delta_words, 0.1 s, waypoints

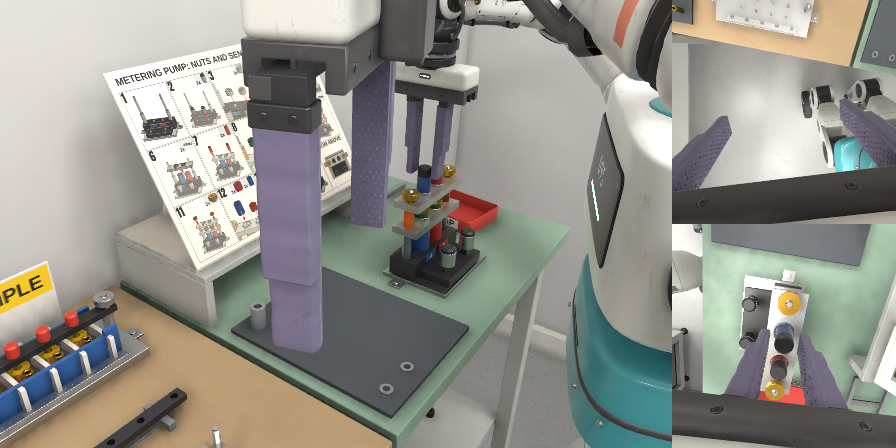R 145 360 873, 0 100 0, -80 0 59, 33. L 2 184 303, 0 100 0, 31 0 95, 128. Base. Camera 549, 0 47 88, 100 0 0

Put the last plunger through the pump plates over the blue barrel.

R up 7 tipaway 0 open 40 L away 1 B500499500
